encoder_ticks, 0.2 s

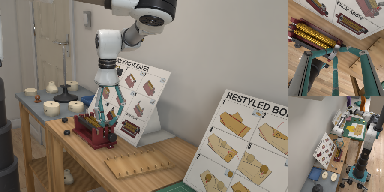R joints 84 32 -111 110 -103 67 -15, 375 -32 89, 0 6 -100, 11 -99 -6, 21, tips 0 -17 203, 16 6 199, -15 6 199. Torso joints 451. Camera 4 -1041 500, 44 85 -28, 89 -45 3
3004,2407,787,3300,871,2805,1883,21,0,-17,203,16,6,199,-15,6,199,451

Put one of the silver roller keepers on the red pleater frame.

2999,2405,785,3296,865,2802,1883,6,0,1,197,8,-9,195,-8,-7,194,451
